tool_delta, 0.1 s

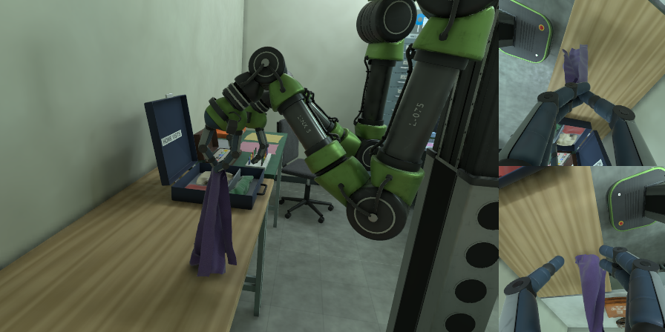R -2 263 901, -14 99 -10, 93 9 -36, 52, tips 0 -35 145, 12 34 147, -12 33 147. L -61 221 672, -14 99 8, -98 -13 -15, 0, tips 0 4 143, 12 3 144, -12 -3 146. Base. Camera 1356, 1 31 95, 100 -5 0

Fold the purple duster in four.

R500498519498491508499t500501501i500500500m500501500 L491516496500495484500t500475483i500518488m500523486 B500500500
